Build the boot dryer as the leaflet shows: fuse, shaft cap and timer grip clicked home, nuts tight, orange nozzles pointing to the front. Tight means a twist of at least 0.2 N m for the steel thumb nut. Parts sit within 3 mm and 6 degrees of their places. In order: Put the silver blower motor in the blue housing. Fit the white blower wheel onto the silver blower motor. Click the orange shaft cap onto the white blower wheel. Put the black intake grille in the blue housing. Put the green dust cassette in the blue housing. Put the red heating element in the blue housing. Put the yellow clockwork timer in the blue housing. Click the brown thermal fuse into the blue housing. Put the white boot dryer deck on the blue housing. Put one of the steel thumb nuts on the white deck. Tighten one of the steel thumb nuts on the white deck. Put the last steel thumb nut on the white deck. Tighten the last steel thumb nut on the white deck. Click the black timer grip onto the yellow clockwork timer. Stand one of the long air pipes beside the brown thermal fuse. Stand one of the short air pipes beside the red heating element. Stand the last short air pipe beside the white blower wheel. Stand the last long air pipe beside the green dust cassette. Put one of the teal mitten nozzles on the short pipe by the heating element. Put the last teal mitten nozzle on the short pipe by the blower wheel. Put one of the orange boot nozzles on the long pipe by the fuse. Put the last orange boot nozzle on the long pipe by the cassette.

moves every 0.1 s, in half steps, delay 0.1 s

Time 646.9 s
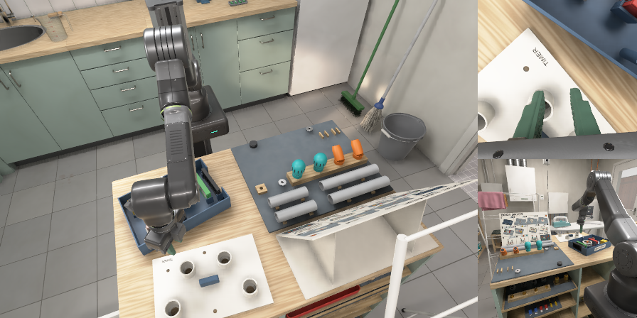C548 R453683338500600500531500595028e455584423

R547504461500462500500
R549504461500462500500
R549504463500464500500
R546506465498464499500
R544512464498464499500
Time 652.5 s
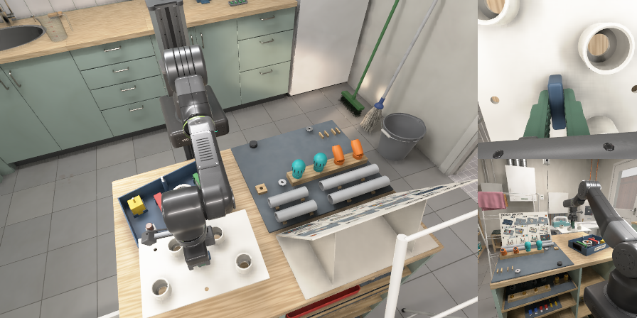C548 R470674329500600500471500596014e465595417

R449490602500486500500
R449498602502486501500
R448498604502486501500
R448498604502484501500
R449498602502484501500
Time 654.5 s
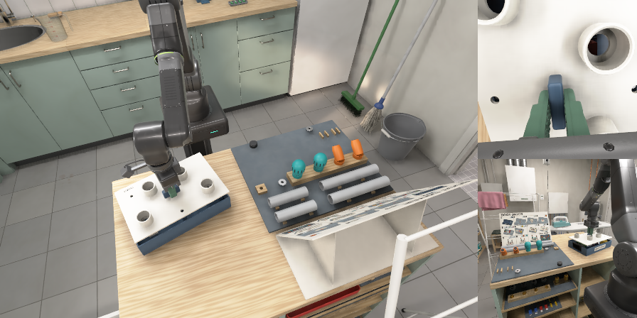C548 R444679380500600500447500585014e451560452

hold
hold
hold
R499516502
R499530502
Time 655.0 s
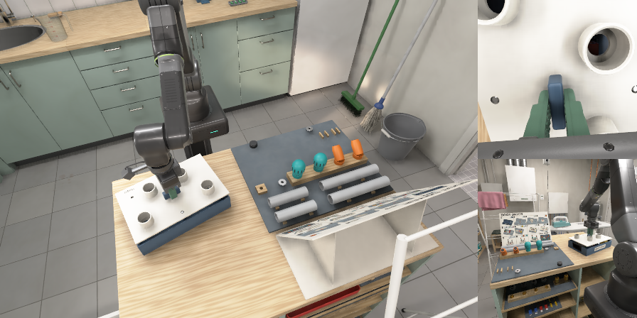C548 R444680380500600500447500585014e451561451

R501524502
hold
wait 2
R499500502500500500510
R499498502
hold
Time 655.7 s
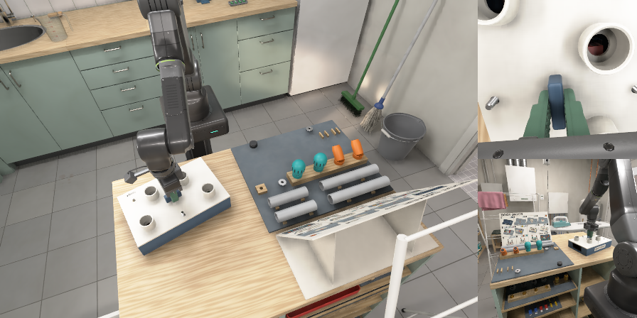C548 R444685380500600500447500585014e451563448

hold
hold
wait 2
R499466502
R503434503500502500500
R514426508498514499500
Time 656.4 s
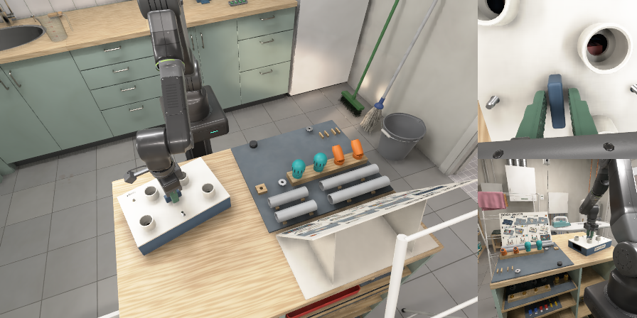C548 R444682380500600500447500585024e451562449

R529442509500528500500
R537462510500536500500
R539478510500538500517
R538490512500538500500
R536494511500538500500
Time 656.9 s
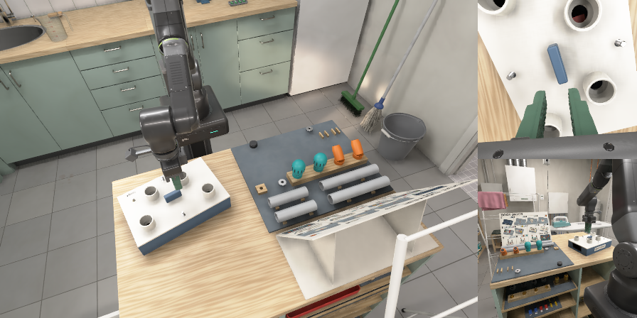C548 R451669382500600500469500595024e453557458

R539496510501538498500
R539498510501538498500
R539500510500538500500
R536502511500538500500
R538502512500538500500
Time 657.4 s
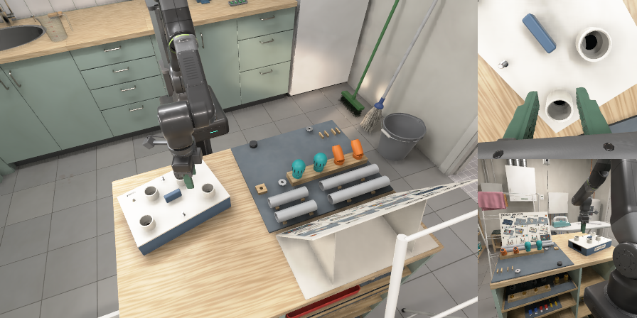C548 R461668384500600500505500600041e456557460

R538502512500538500500
R539504510500538500500
R537506510501538498500
R537506510499538498500
R538504512498538499500
